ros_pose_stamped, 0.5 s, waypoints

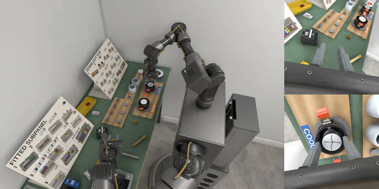R 395 -403 62, 0 0 -100, 100 1 0, 53. L 450 146 160, 30 -78 -54, -93 -36 0, 30. Base. Camera 148 536 1024, 21 -63 -75, -95 -30 -2
right_pose: {position: {x: 0.3945, y: -0.4026, z: 0.0619}, orientation: {x: 0.704, y: 0.710, z: 0.000, w: 0.002}}
right_gripper: {position: 0.0533}
left_pose: {position: {x: 0.4495, y: 0.1455, z: 0.1602}, orientation: {x: 0.725, y: -0.497, z: 0.394, w: 0.270}}
left_gripper: {position: 0.0299}
base: {forward: 0.0000, left: 0.0000, turn_left: 0.000}

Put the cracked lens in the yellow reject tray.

right_pose: {position: {x: 0.3948, y: -0.4026, z: 0.0616}, orientation: {x: 0.704, y: 0.710, z: 0.000, w: 0.002}}
right_gripper: {position: 0.0474}
left_pose: {position: {x: 0.4496, y: 0.1457, z: 0.1601}, orientation: {x: 0.725, y: -0.497, z: 0.394, w: 0.269}}
base: {forward: 0.0001, left: 0.0000, turn_left: 0.000}
